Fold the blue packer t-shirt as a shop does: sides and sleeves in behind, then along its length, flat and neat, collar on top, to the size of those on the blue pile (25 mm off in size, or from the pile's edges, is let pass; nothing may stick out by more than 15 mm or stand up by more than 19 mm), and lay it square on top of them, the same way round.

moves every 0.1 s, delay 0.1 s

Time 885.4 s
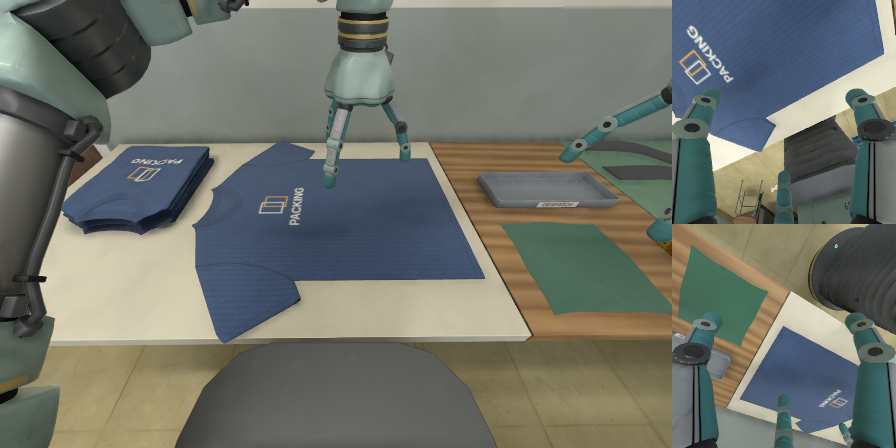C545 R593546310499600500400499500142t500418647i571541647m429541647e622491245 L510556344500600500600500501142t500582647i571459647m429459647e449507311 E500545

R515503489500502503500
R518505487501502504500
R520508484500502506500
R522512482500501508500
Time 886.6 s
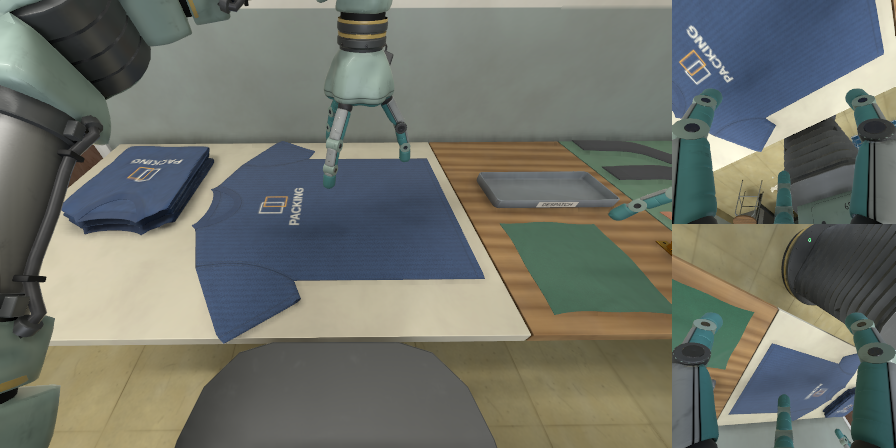C545 R609564296467595497406467497142t500418647i571541647m429541647e642522229 L510556344500600500600500501142t500582647i571459647m429459647e449507311 E500545

R482538498500484515500e513558517
R478535503502482514500e509555524
R475532508503480512500e506551530
R473528514505479510500e501548536
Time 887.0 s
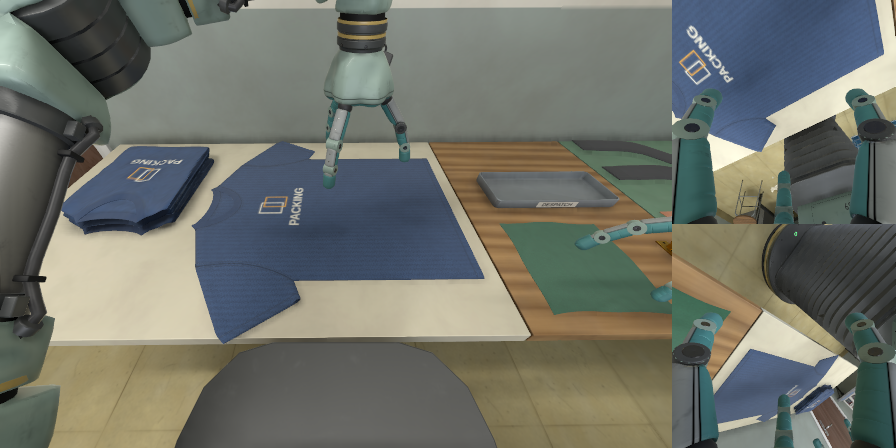C545 R604578295451587490416450480142t500418647i571541647m429541647e647542233 L510556345500600500600500501142t500582647i571459647m429459647e448507311 E500545

R470524518506478508500e498541541 Le503500500
R468520521508477506500e495534543
R467515523510476504500e491525548
R467511526511475502500e489518549
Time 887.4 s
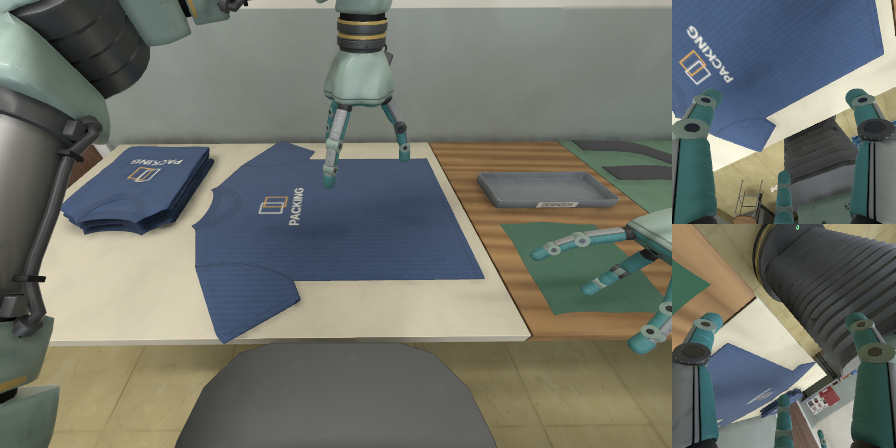C545 R594587300445582482430444457142t500418647i571541647m429541647e647556246 L510556344500600500600500501142t500582647i571459647m429459647e448507311 E500545

R472507528512477499500e488508545
R476504529513478497500e486499545
R478501529513479495500e486494541
R480499529513480494500e486489538
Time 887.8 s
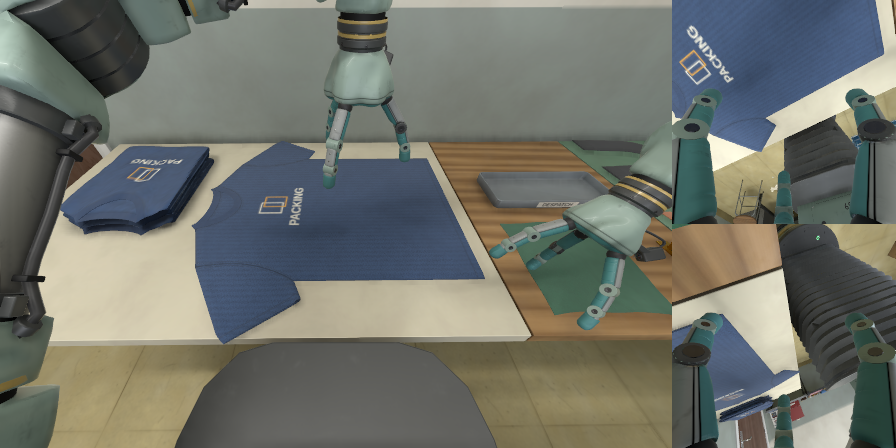C545 R584591310451584478447451430142t500418647i571541647m429541647e643561262 L510556344500600500600500501142t500582647i571459647m429459647e449507311 E500545

R482496528513481493500e485484536
R484494527513481492500e485481534
R486491525513481491500e483477530
R488490524512482490500e483474528
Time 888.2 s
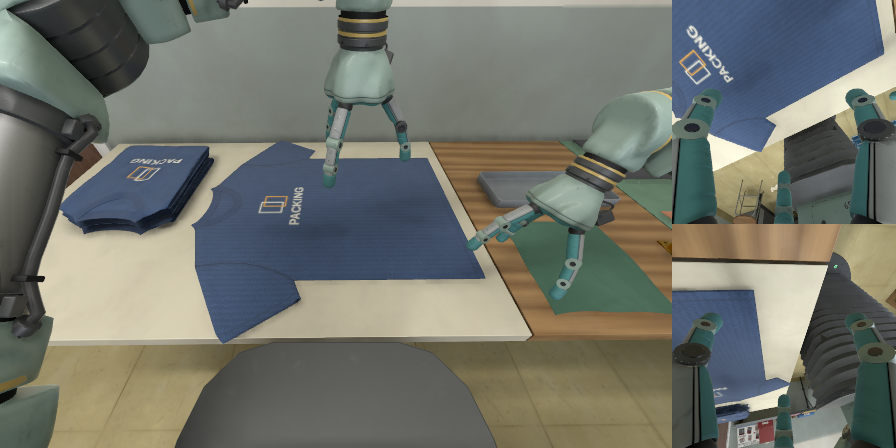C545 R578591321463591481464467413142t500418647i571541647m429541647e637555275 L510556344500600500600500501142t500582647i571459647m429459647e449507310 E500545

R490488522511484490500e484475524
R492487520510486490500e484474521
R495487518509487489500e485475518
R496487517508488489500e485475516
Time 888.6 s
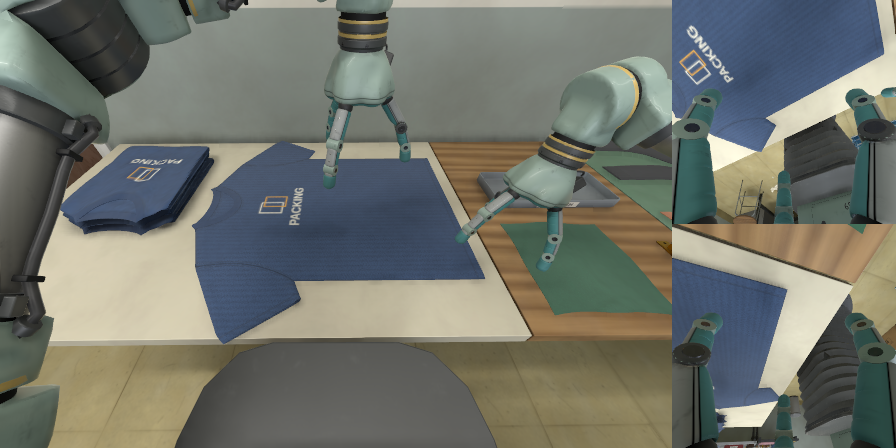C545 R575588329478597488480483403142t500418647i571541647m429541647e632546284 L510556344500600500600500501142t500582647i571459647m429459647e449507310 E500545

R498486515507489490500e486476513
R499487513507491491500e488477509
R500487510506492492500e490481507
R499489508505494493500e491484506
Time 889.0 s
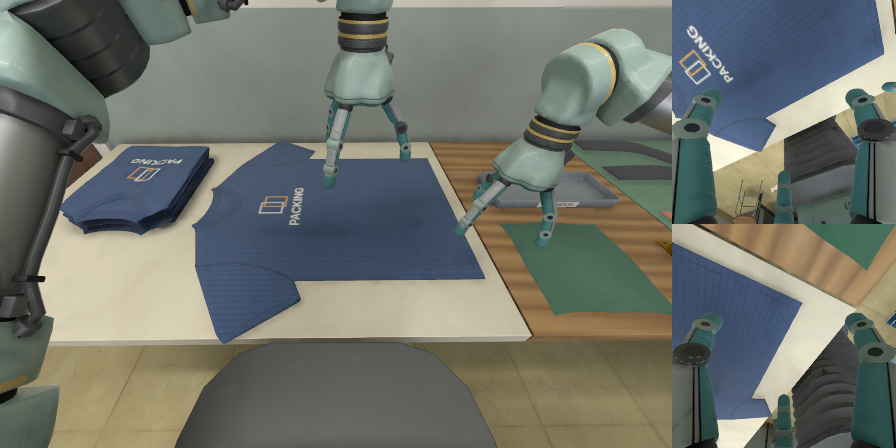C545 R575583336493600496494495400142t500418647i571541647m429541647e626535288 L510556344500600500600500501142t500582647i571459647m429459647e449507310 E500545

R500491506503495495500e492489506
R500493504502497496500e494491504
R500495502502498497500e496495503
Re497497502
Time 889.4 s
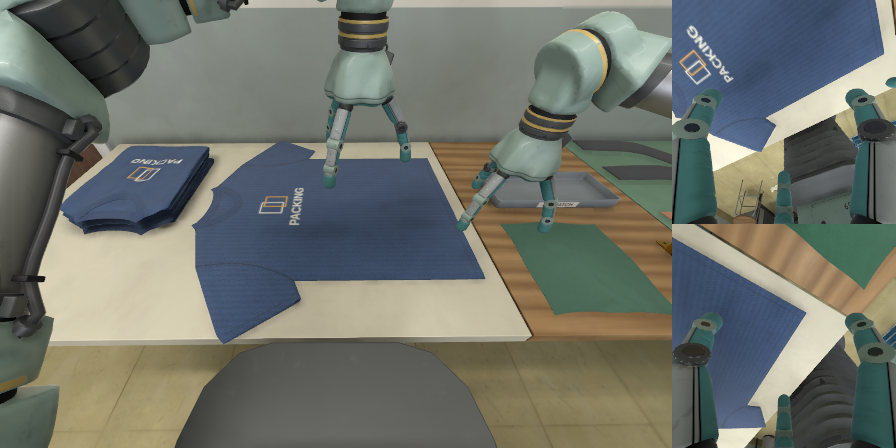C545 R576580339499600499499499400142t500418647i571541647m429541647e625532289 L510556344500600500600500501142t500582647i571459647m429459647e449507310 E500545

hold
hold
hold
hold
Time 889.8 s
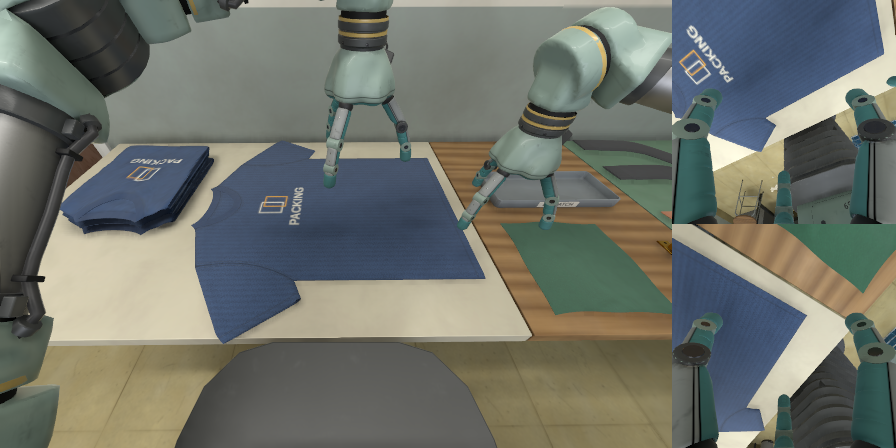C545 R576580339500600500500500400142t500418647i571541647m429541647e624531289 L510556344500600500600500501142t500582647i571459647m429459647e449507310 E500545

hold
R498498498
R498497498
R498497498
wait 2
R499499499t500502500i499499500m501499500 L494499499500498500500t500498500i498501500m502501500
R499500500t500510500i492495500m508495500 L489499498500495500500t500490500i491505500m509505500
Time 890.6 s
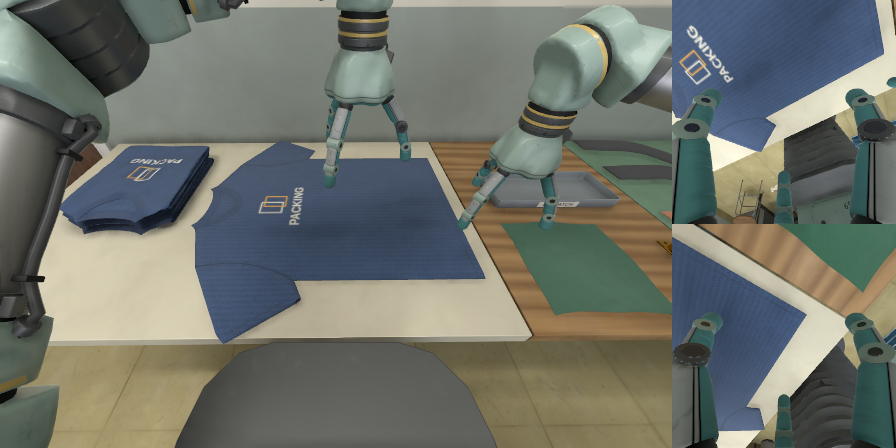C545 R575579339500600500500500400142t500418647i571541647m429541647e624531289 L510556344500600500600500501142t500582647i571459647m429459647e449507310 E500545

R498502501t500512500i490494500m510494500 L483499498500492500500t500488500i490506500m510506500
R498504501t500511500i491495500m509495500 L478499498500489500500t500489500i490506500m510506500
R498505502t500507499i491495499m509495499 L473500498500486500500t500493500i491505500m509505500
R499506502t500506500i491495500m509495500 L468501498500484500500t500494500i490506500m510506500
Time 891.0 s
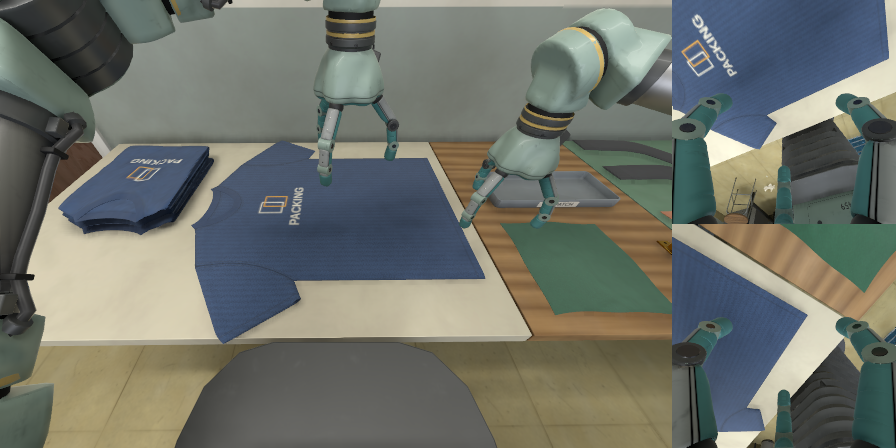C545 R575580339500600500500500400124t500430647i561535647m439535647e624532290 L506556344500600500600500509124t500570647i561465647m439465647e444506310 E500545

R499507503t500505500i491495500m509495500 L464503498500481500500t500495500i490506500m510506500
R499508504t500506500i490494500m510494500 L461504498500479500500t500494500i490505500m510505500
R499509505t500507500i490494500m510494500 L459506498500478500500t500493500i490506500m510506500
R499509505t500508500i490494500m510494500 L459507498500478500500t500492500i490506500m510506500
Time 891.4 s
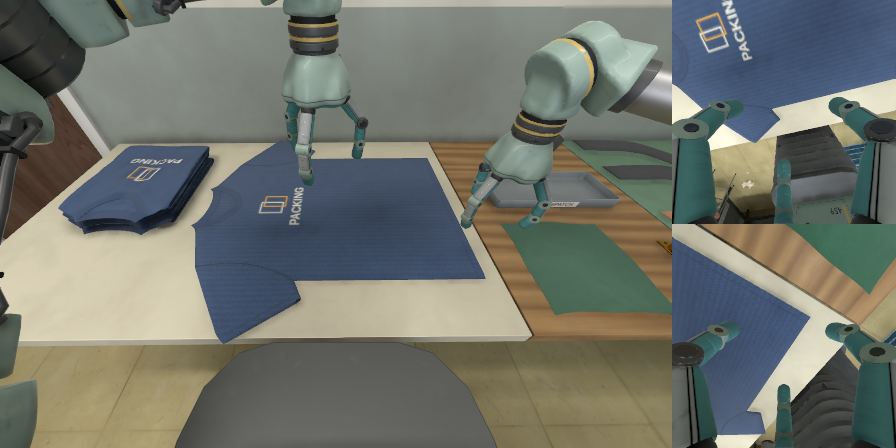C545 R575584341500600500500500400100t500438647i549528647m451528647e624534291 L492557344500600500594500534099t500562647i548472647m452472647e429508309 E500545

R499510504t500508500i490494500m510494500 L459508499500477500500t500492500i490506500m510506500
R499509504t500508500i490494500m510494500 L460509499500477500500t500492500i490506500m510506500
R499509504t500508500i490494500m510494500 L461510499500477500500t500491500i490506500m510506500
R499509504t500508500i495497500m505497500 L462511498500477500500t500492500i495503500m505503500
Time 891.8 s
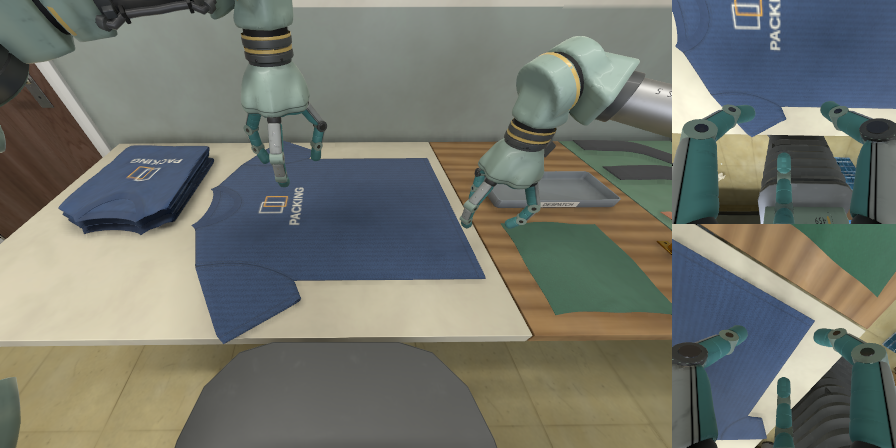C545 R575587342500600500500500400079t500447647i539522647m461522647e624535292 L480560344500600500583500556077t500553647i538478647m462478647e420510307 E500545

R499509504t500511500i495498500m505498500 L462512499500477500500t500489500i495503500m505503500
R499509504t500512500i496498500m504498500 L463513499500477500500t500488500
R499509504t500501500i498499500m502499500 L463514499500477501500t500498499i495503499m505503499
R499509504t500506499i488493497m512493497 L464514499500478501500t500490497i485509495m515508495
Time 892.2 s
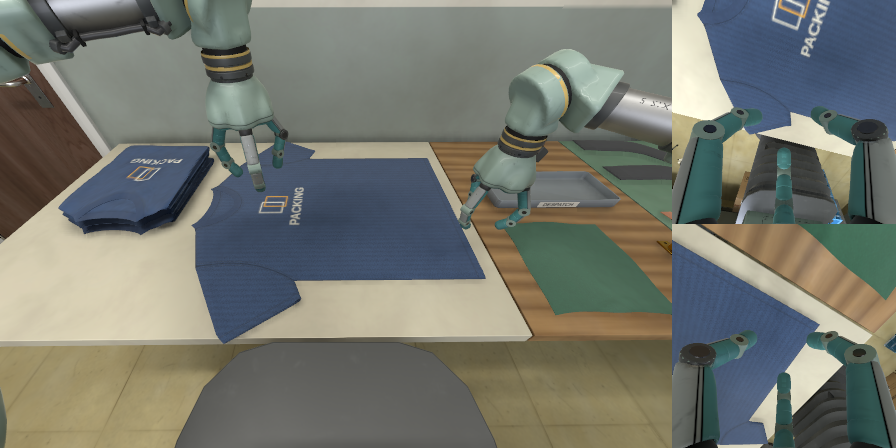C545 R575591344500600500500500400060t500459647i532519647m468519647e623537293 L466564344501600500564500577059t500541647i531482647m469482647e408514304 E500545

R499509504t500504500i499499500m501499500 L465515499500480501500t500496499i497502499m503502499
R499509504500499500500t500508499i493496498m507496498 L466517499500482500500t500488498i490505497m510506497
R499510504t500503500i504503501m496503501 L467521500501484500500t500500501i508495502m492496502
R499509504 L468525502500485500500m493496502
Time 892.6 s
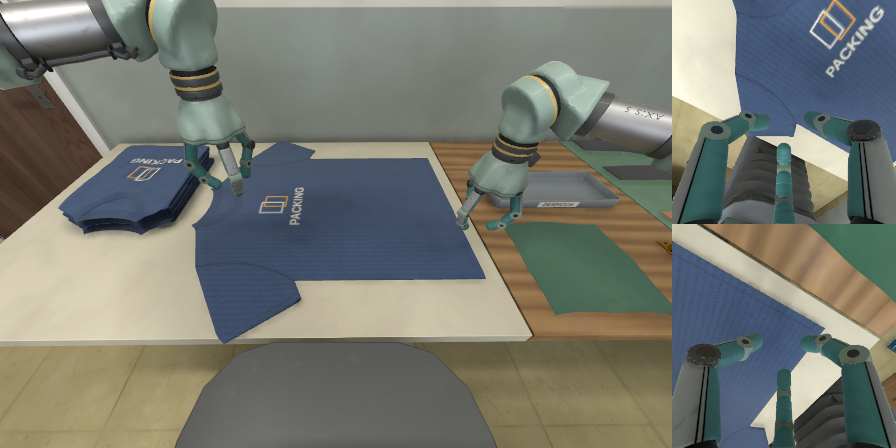C545 R575595346500600500500500400048t500465646i526515646m474515646e623539294 L454570344500600500542500591041t500533645i523487645m477487645e399519300 E500545

R500509505 L469530504500486500500
R500509505 L469533505500486500500t500502501
R500510504i501500500m499500500 L470537506500487500500
R499509504 L471539507500487500500
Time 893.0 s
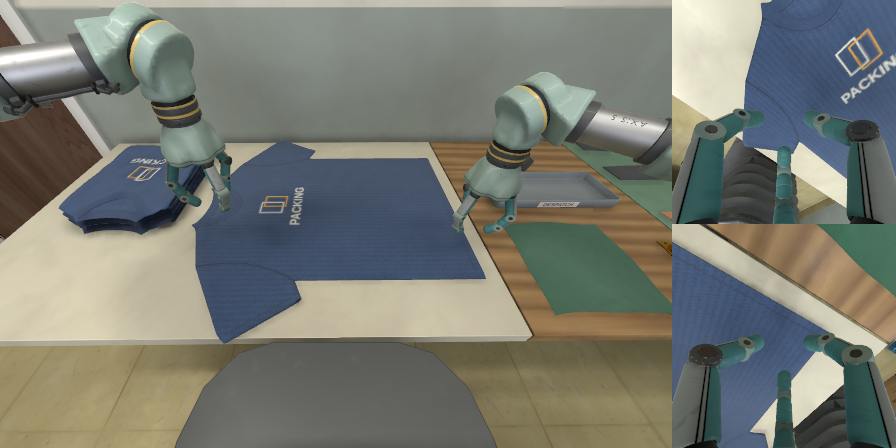C545 R575599348500600500501500400052t500466646i529517647m471517647e622541295 L443581345500600500525500597052t500534646i529483646m471483647e391526297 E500545

R499508504 L474539506500488500500
R499507503 L477536506501489500500
R500506502 L481531505501491500500
R500505502 L484527505501492501500
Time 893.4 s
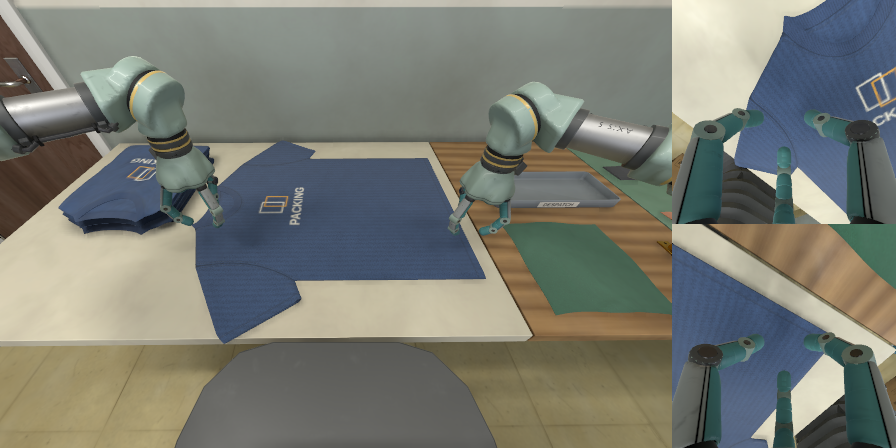C545 R575602350500600500501500400052t500466646i530517647m470517647e621543297 L433595348500600500510500600053t500535647i530483646m470483647e386535296 E500545

R500503501 L488521503500494500500
R500502501 L491515502500495500500
R500501500 L495508501
hold
